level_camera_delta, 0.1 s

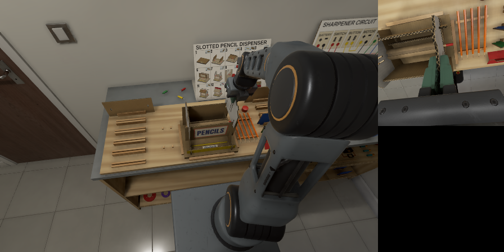R 180 497 487, -4 96 26, 99 0 13, 4. Base. Head -8 55. Camera 753, 0 82 57, 100 0 0

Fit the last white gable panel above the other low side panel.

R500505499500500500496 B500500500 E500500
